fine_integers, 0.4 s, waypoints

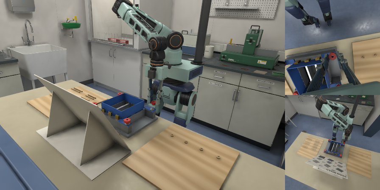R 373 124 110, 2 1 -100, -7 100 0, 29. Base. Camera 1103 628 521, -72 -57 -40, -63 77 3
37322,12441,11034,-1145,31227,71,2865,0,0,0

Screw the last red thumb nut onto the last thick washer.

37622,12407,10898,-1140,31319,110,95,6,-14,0
